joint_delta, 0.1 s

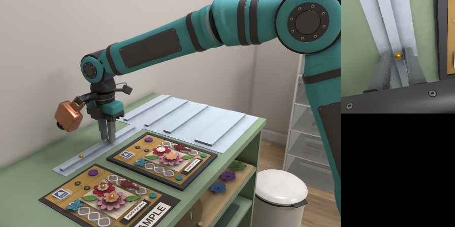R joints 4 18 93 0 69 -83, 819 -54 14, 0 0 -100, -98 19 1, 23. Camera 290 671 494, 36 -83 -42, -92 -39 -2

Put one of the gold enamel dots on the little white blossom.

R500498503499495501486
